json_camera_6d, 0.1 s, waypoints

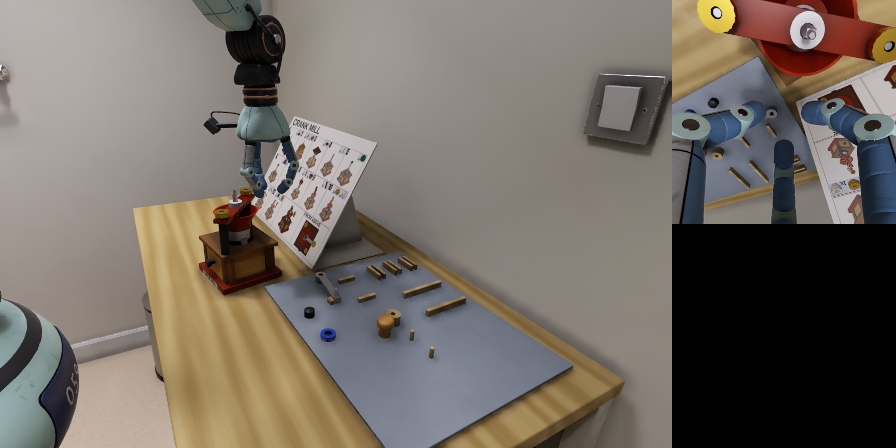R -129 -71 758, 1 92 38, 46 -35 82, 33, tips 0 -25 147, 21 12 147, -21 12 147. Base. Camera 428, 3 -92 -39
{"arm": {"position": [-0.129, -0.071, 0.758], "rotation": [-0.887, -0.167, 0.431, 0.462, -0.346, 0.817], "gripper": 0.033, "thumb": [0.000, -0.025, 0.147], "index": [0.021, 0.012, 0.147], "middle": [-0.021, 0.012, 0.147]}, "base": [0.000, 0.000, 0.000]}

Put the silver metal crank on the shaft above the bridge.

{"arm": {"position": [-0.115, -0.058, 0.761], "rotation": [-0.970, -0.089, 0.225, 0.242, -0.383, 0.892], "gripper": 0.033, "thumb": [0.000, -0.025, 0.147], "index": [0.021, 0.013, 0.147], "middle": [-0.021, 0.012, 0.147]}, "base": [0.000, 0.000, 0.000]}
